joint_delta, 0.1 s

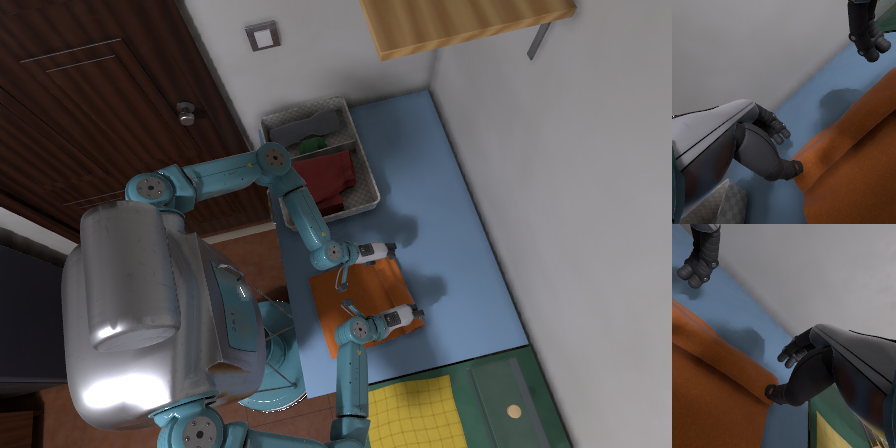R joints 56 33 -89 100 -1 -67 90, 521 -121 877, 27 0 -96, 96 0 27, 40, tips 15 19 124, 21 75 126, 4 75 125. L joints 67 21 -104 94 6 -71 101, 522 60 876, 27 1 -96, -96 0 -27, 40, tips 15 -19 124, 21 -74 126, 4 -74 125. Torso joints 383. Base. Camera 363 -256 2044, 5 37 -93, 95 -32 -7

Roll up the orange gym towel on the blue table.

R539485514457639518429501t500500500 L532490515461630542434499t500500500i500500500m500500500 B500500500
